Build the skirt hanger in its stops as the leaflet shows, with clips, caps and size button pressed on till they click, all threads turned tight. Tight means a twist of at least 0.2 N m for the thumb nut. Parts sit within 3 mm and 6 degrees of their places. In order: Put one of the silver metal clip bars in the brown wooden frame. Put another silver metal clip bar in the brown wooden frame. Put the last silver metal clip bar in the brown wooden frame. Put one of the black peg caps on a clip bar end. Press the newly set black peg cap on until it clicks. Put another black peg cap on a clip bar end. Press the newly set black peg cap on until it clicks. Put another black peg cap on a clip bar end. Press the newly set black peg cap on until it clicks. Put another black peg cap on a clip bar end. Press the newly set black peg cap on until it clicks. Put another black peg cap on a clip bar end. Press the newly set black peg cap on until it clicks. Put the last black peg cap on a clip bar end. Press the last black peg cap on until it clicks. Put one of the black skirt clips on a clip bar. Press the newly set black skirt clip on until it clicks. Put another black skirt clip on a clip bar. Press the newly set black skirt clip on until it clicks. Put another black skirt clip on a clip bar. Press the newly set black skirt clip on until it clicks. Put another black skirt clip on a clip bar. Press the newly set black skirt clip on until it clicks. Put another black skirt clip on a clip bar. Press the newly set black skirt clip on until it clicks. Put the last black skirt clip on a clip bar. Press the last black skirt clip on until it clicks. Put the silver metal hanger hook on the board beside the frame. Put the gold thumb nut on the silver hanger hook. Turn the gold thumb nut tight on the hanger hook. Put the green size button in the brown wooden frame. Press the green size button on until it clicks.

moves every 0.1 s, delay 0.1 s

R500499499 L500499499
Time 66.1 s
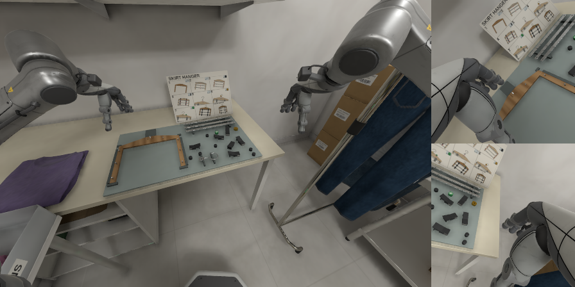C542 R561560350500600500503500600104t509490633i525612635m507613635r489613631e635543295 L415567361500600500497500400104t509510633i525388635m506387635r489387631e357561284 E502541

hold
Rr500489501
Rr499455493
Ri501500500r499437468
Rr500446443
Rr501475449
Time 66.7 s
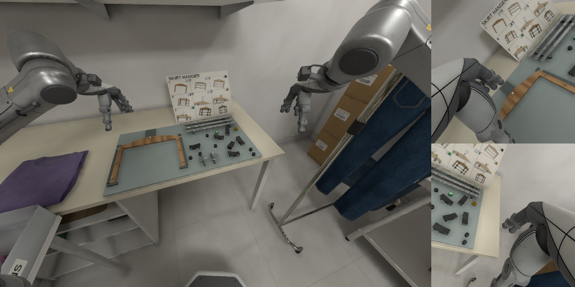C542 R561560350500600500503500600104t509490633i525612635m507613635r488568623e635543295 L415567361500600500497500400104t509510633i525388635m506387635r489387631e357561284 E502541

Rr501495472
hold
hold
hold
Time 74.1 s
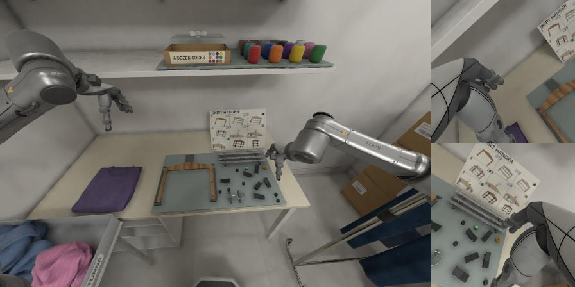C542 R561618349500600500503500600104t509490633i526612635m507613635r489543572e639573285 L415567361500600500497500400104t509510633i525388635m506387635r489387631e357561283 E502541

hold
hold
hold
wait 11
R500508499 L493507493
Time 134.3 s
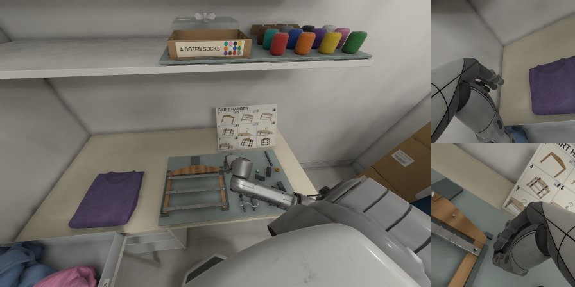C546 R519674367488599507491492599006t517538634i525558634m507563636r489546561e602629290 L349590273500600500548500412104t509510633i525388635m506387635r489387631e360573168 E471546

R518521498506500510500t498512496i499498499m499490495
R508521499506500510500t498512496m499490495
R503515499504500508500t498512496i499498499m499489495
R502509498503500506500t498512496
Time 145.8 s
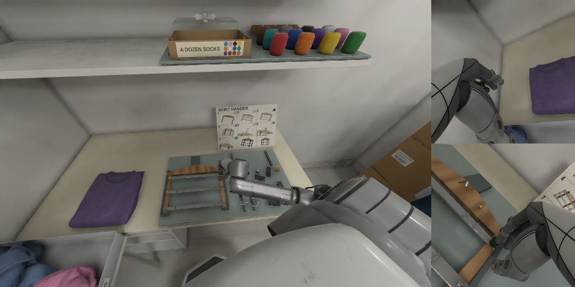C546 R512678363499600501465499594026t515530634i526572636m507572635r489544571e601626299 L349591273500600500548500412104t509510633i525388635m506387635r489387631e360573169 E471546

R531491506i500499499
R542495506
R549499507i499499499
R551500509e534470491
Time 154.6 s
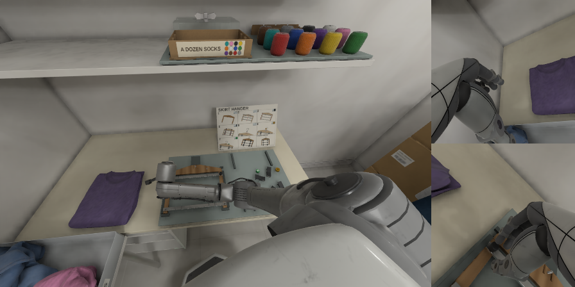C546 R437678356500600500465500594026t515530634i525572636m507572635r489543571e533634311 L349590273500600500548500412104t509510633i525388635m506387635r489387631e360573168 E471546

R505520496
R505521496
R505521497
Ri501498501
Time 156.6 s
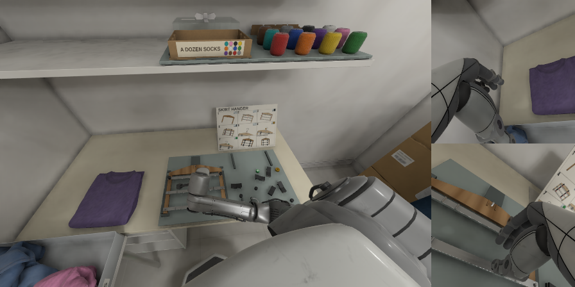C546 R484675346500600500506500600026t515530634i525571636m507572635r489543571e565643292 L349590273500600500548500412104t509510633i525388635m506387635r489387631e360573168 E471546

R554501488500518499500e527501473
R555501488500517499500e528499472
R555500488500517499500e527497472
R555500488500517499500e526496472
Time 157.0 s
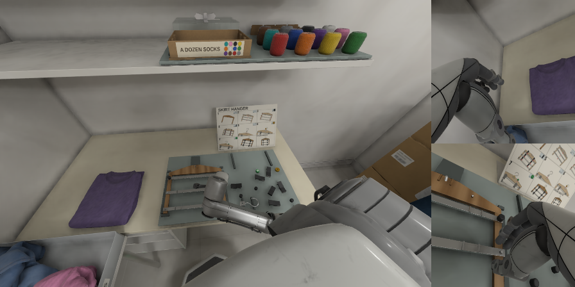C546 R507675341500600500531500595026t515530634i525571636m507572635r489543571e578643280 L349591273500600500548500412104t509510633i525388635m506387635r489387631e360573168 E471546

R551501489500517499500e522496473
R544502491500517499500e515497476
R534504493500516499500e508498481
R522508496500512500500e503500487
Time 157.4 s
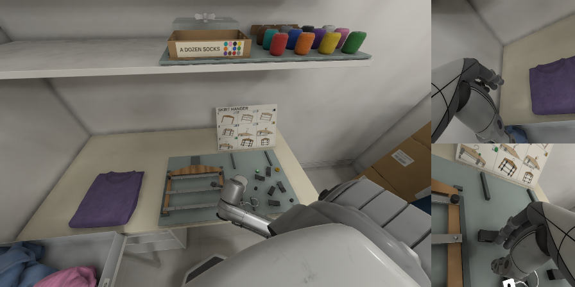C546 R528675336500600500554500584026t515530634i525571636m507572635r489543571e588641269 L349590273500600500548500412104t509510633i525388635m506387635r489387631e360573169 E471546

R512508498501507500500
R506505499500503499500
hold
hold
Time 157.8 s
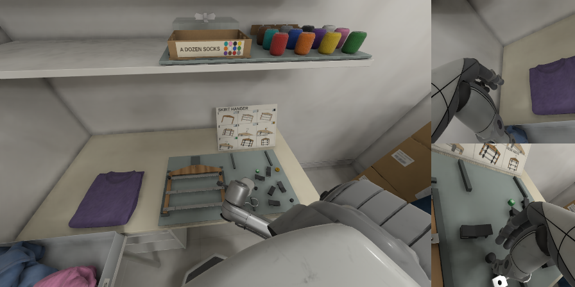C546 R535678335500600500563500577026t515530634i525571636m507572635r489543571e589641264 L349590273500600500548500412104t509510633i525388635m506387635r489387631e360573169 E471546

hold
R500509500t500503500i500495500m500497500
R500518500t501505500i500494500m500495500
R501519499i500494500
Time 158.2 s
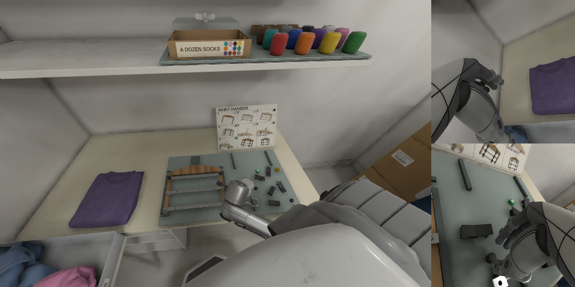C546 R534680335501600500563500577025t515530634i525570636m507571635r489543571e589641264 L349590273500600500548500412104t509510633i525388635m506387635r489387631e360573169 E471546

R501514499t501504500i500494499m500495500
Rt501504500i500494499m500495500
R501502500i500494500m500495500
Rt500499500i500501500m500498500
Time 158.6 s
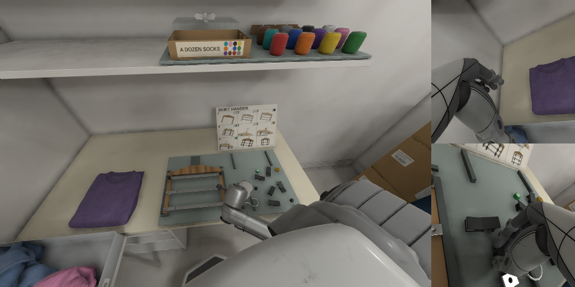C546 R534686335501600500563500577013t516535634i525563635m507565635r489543571e588641263 L349590273500600500548500412104t509510633i525388635m506387635r489387631e360573168 E471546

Rt500505498i500499499m500498499
Rt501512497i499497498m499497498r500500497
Rt501513496i499495498m499496498
Rt501509497r500500497
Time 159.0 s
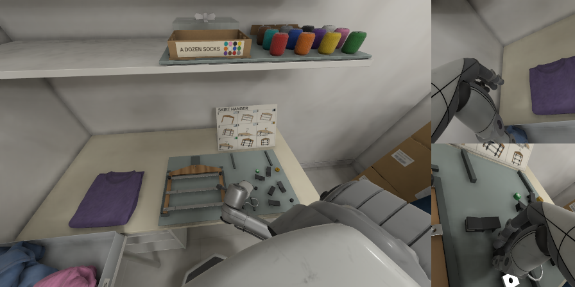C546 R534686335501600500563500577011t516536634i526562635m507564635r489543571e588641263 L349590273500600500548500412104t509510633i525388635m506387635r489387631e360573169 E471546

Rt500508498m500495498r500500497
R501496499500499500500t500508498r500500497
R501488499500498500500t500509498r500500497
R497481501500493500500t500510497r500501497e508496509
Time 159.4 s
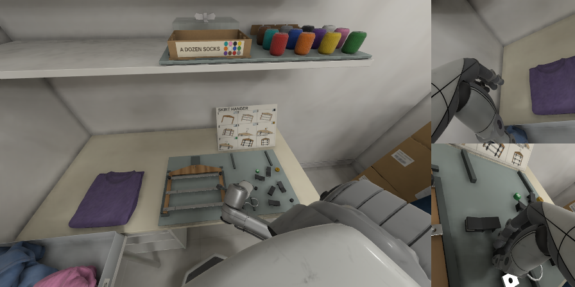C546 R534685335501600500563500578010t516537634i526562635m506564635r489543566e589641263 L349590273500600500548500412104t509510633i525388635m506387635r489387631e360573169 E471546

R491476505500485500500t500510497r500501497e513493518
R479479510500477500500t500510497r500501497e511493526
R465488516500472501500t500510497i499495499m500495498e504495535
R458495519500469501500t500511497r500501498e502494539
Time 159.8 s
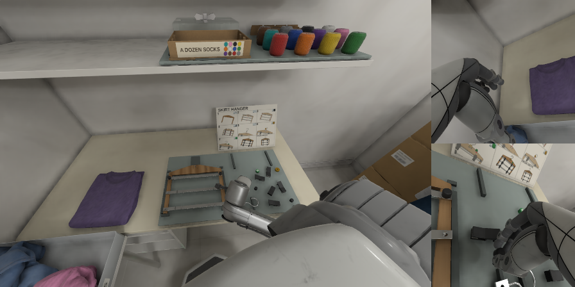C546 R529677337501600500545499589010t516537634i526562635m506564635r489544563e592639270 L349591273500600500548500412104t509510633i525388635m506387635r489387631e360573169 E471546

R461499517500468501500t500512496i499493498m500494497e504491538
R470502513500471501500t500513496r500502499e507489532
R480505509500478501500t500513496i498492497m500493497e507490522
R489505505500487501500t500513496e505493513
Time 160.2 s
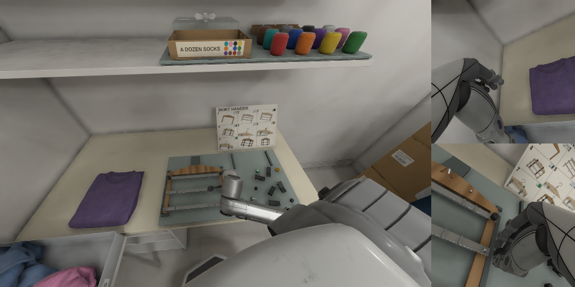C546 R513676344501600501502499600009t516537634i526561635m507564635r489546561e594635285 L349590273500600500548500412104t509510633i525388635m506387635r489387631e360573168 E471546

Rt500513496
R500501501500499501500t500513496
R501500500t500513496
Rt500513496
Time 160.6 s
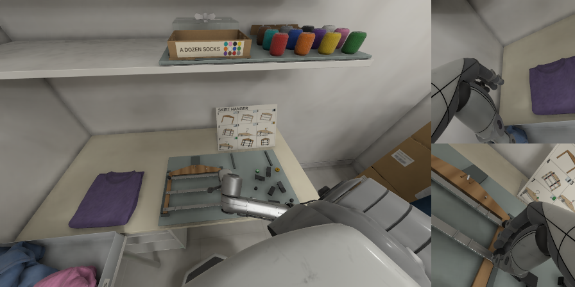C546 R510678346501600501490500600009t516537634i525561635m507564635r489547560e595634289 L349591273500600500548500412104t509510633i525388635m506387635r489387631e360573168 E471546

R501501500t500513496
R501504500500500501500t500513496
R500507499t500513496
R500510499t500513496
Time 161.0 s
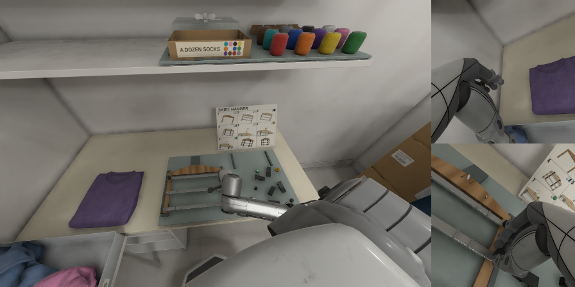C546 R510678346500600500490500600009t516537634i525561635m507564635r489547560e595634288 L349591273500600500548500412104t509510633i525388635m506387635r489387631e360573168 E471546

R501508499t500513496
R502504500t500513496
Rt500513496
Rt500513496
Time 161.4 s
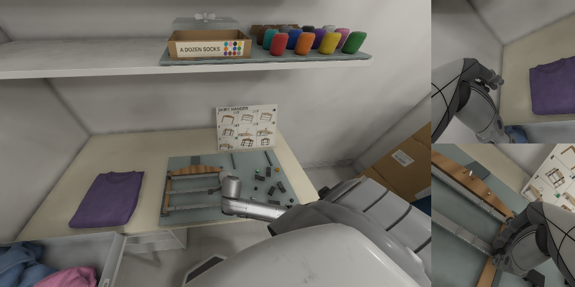C546 R510682346500600500490500600009t516537634i525561635m507563635r489547560e595634287 L349591273500600500548500412104t509510633i525388635m506387635r489387631e360573168 E471546

R501500499t500513496
Rt500513496
Rt500513496
R501501499t499513496
Rt499513496
Rt499513496
Rt499513496
Rt499513496
Rt499510497i499495498m500495498
Rt500503499i500498499m500498499
Rt500499500i500501500m500501500
hold
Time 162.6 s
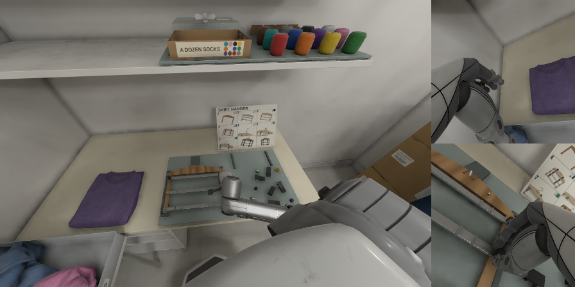C546 R509682346500600501490499600010t516537634i525562635m507564635r489547560e595634287 L349591273500600500548500412104t509510633i525388635m506387635r489387631e360573168 E471546

Rt500499500i500501500m500501500
Rt500499500i500501500m500501500
Rt500497500i500503500m500503500
Rt499494500i500509500m500507500r500499503
Rt499495500i500509500m500507500r500499506
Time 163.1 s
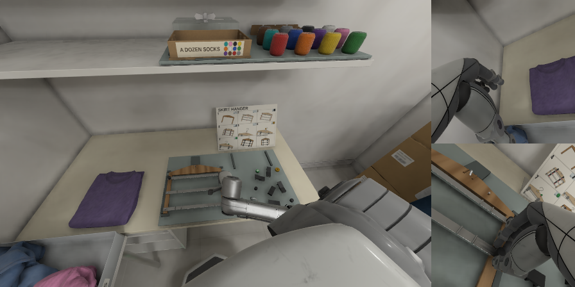C546 R510682345500600500490500600015t516534634i526564635m507566635r489547560e595634287 L349591273500600500548500412104t509510633i525388635m506387635r489387631e360573168 E471546

Ri500506500m500504500
R501498500i500501500r500499506
R501491500m500499500r500498505
R502484498r500498504
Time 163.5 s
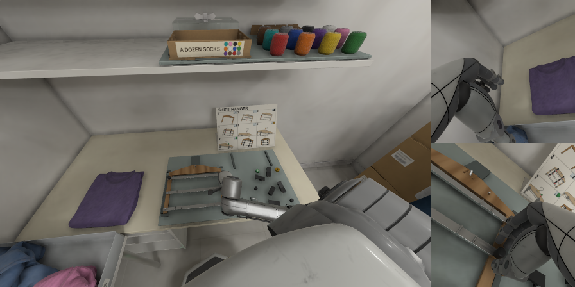C546 R509682345500600500490500600027t515530634i526572635m507572635r489545567e595634287 L349591273500600500548500412104t509510633i525388635m506387635r489387631e360573168 E471546

R507487490
R512496483r500500501
R510507485e509498491
R505513493
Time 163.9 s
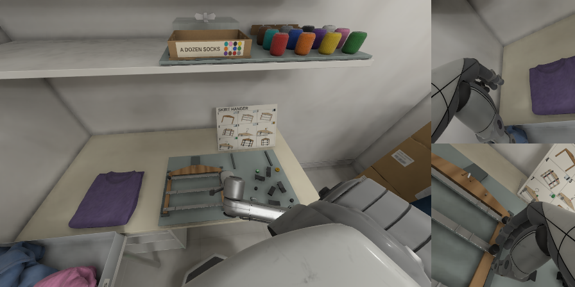C546 R512677342500600500490500600026t515529634i526571635m507572635r489543571e598634284 L349591273500600500548500412104t509510633i525388635m506387635r489387631e360573168 E471546

R502514497
R502517496i500501501
R503516496
Ri501503502
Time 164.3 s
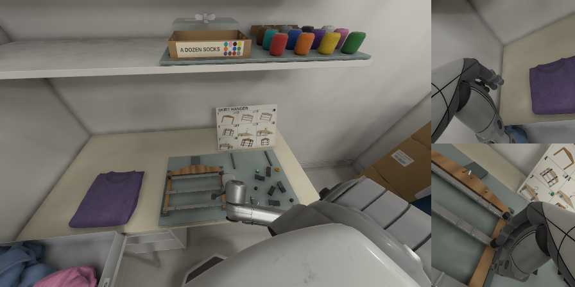C546 R513680341499600503490497599025t515529634i525570634m507571635r489544571e599633284 L349591274500600500548500412104t509510633i525388635m506387635r489387631e360573169 E471546

hold
hold
R502503498i501504503
R503492500
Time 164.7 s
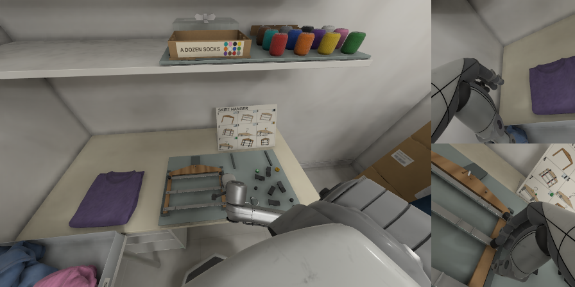C546 R513679341498600503490496599026t515529634i526570634m507571635r489544571e599633283 L349591274500600500548500412104t509510633i525388635m506387635r489387631e360573169 E471546

R511489503i500503502
R521490504499499499500i499500500e519486504
R533494503500497499500i499498499e532476501
R542498503500495500500
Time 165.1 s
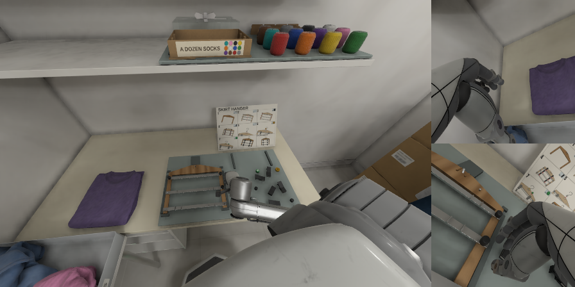C546 R519676341500600501489499599027t515529634i526574637m507571635r489544571e603630283 L349590273500600500548500412104t509510633i525388635m506387635r489387631e360573168 E471546

R547499504500493500500
R548500505499492500500
R547500505500492500500
R546500505500492500500e537454496
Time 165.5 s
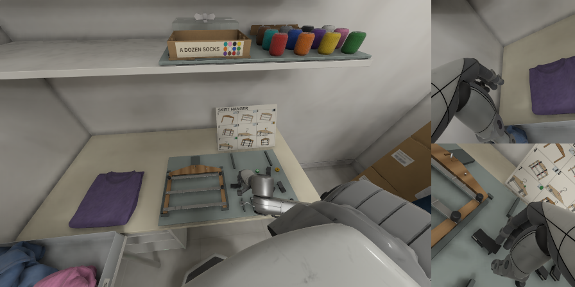C546 R538676344500600500478500598026t515529634i525572636m507571635r489544571e621615281 L349590273500600500548500412104t509510633i525388635m506387635r489387631e360573168 E471546

R541500504500492500500e530457498
R534502503500493500500e522465498
R524506502500494500500
R514508501500496500500
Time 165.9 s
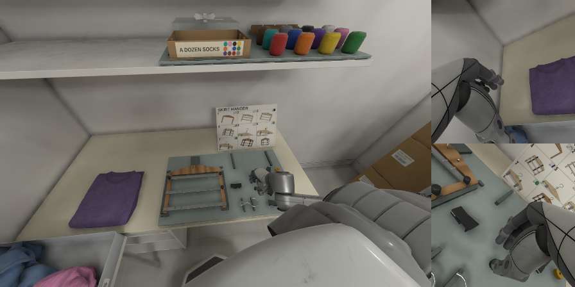C546 R554677345500600500467500595026t515529634i525572636m507571635r489544571e634597280 L349590273500600500548500412104t509510633i525388635m506387635r489387631e359573168 E471546

R507506500500498500500
hold
hold
hold
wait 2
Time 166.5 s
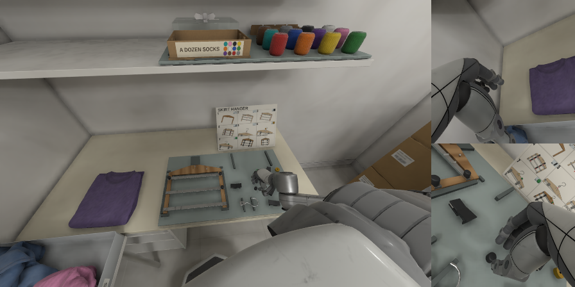C546 R557679346500600500465500594026t515529634i525572636m507571635r489544571e636595279 L349590273500600500548500412104t509510633i525388635m506387635r489387631e359573168 E471546

hold
R500499500
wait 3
R500509499t500503500i500495499m500497500
R500518499t501504500i500494499m500496500
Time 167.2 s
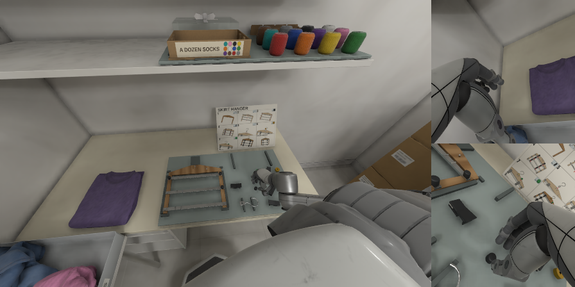C546 R557678346500600500465500594026t515529634i525572636m507571635r489544571e636595279 L349590273500600500548500412104t509510633i525388635m506387635r489387631e359573168 E471546

R500518499t501504500i500494500m500496500
R501513499t501504500i500496500m500496500
R501507499t501503500i500496500m500496500
Rt501503500i500495500m500496500
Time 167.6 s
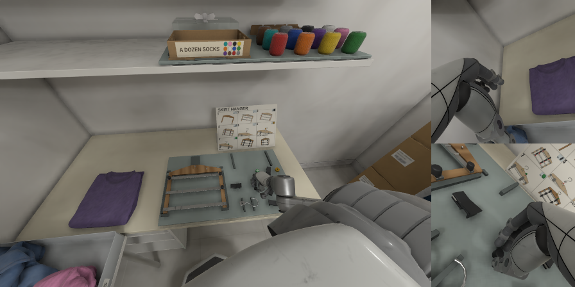C546 R557685346500600500465500594016t516534634i525565635m507567635r489544571e633600277 L349590273500600500548500412104t509510633i525388635m506387635r489387631e359573168 E471546

Rt501504500m500496500
Rt500499500i500499500m499500500
Rt500505499i500498499m500498499
Rt501511497i499496498m500496498r500500497
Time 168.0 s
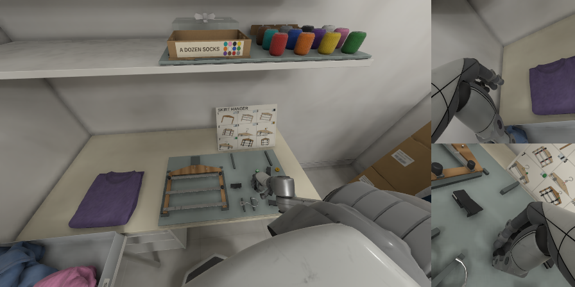C546 R557686346500600500465500594013t516534634i526562636m506564635r489544571e633600277 L349590273500600500548500412104t509510633i525388635m506387635r489387631e359573168 E471546

R501499500t501515495i499494497m500494497
R501492500t501514496r500500497
R499484500t501513496i499493498m500493497r500500497
R492478499t501513496r500500497
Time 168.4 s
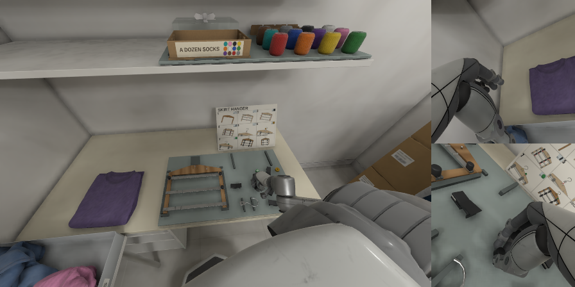C546 R557684346500600500465500594010t516537634i526562635m507564635r489544568e633599277 L349590273500600500548500412104t509510633i525388635m506387635r489387631e359573168 E471546

R483476498t501513496r500500497
R467483497t501513496r500501497e489512516
R453492497t501513496r500501497e478529519
R447497497t501513496r500501497e469539518
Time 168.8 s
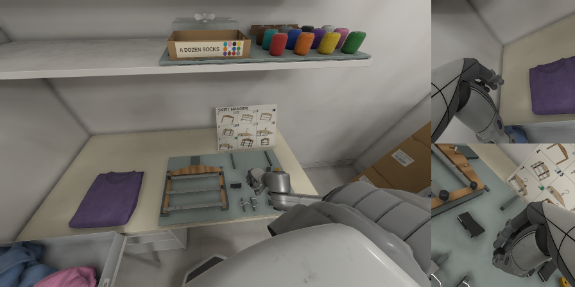C546 R546676345500600500465500594009t516537634i526562635m507564635r489544564e632600282 L349590273500600500548500412104t509510633i525388635m506387635r489387631e359573169 E471546

R446498496t501513496e464541517
R445499496t501513496r500501498e460540517
R446499496t501513496e456537516
R446499496t501513496r500502499e453534515
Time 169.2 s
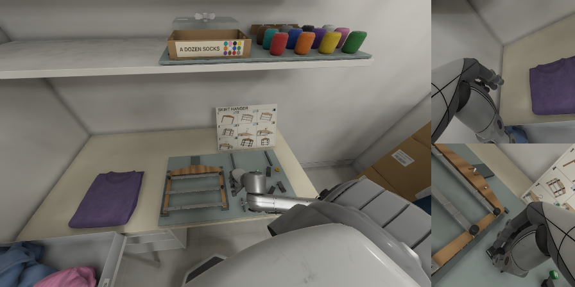C546 R522675344500600500465500594009t516537634i526562635m507564635r489545561e617617289 L349590273500600500548500412104t509510633i525388635m506387635r489387631e360573168 E471546

R446500496t501513496e451532514
R446500496t501513496e450528514
R446499496t501513496e448524513
R447499496t501513496e448521512
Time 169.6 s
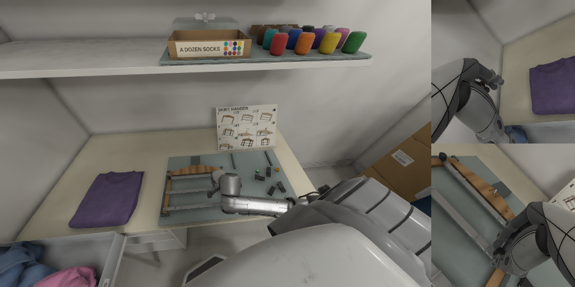C546 R499676342500600500465500594009t516537634i526562635m507564635r489547560e596631295 L349591273500600500548500412104t509510633i525388635m506387635r489387631e360573168 E471546

R447499497t501513496e447517511
R447499497t501513496e447513510
R446499496t501513496e446510508
R447499496t501513496e447507507
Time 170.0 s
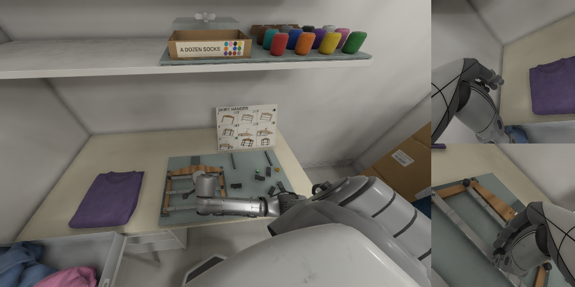C546 R475676341501600500465500594009t516537634i526562635m507564635r489547560e573638300 L349591273500600500548500412104t509510633i525388635m506387635r489387631e360573168 E471546

R447499496t501513496i498493497e447504506
R447499497t501513496e448500505
R448498497t501513496e449497504
R454499497t501513496e455496503
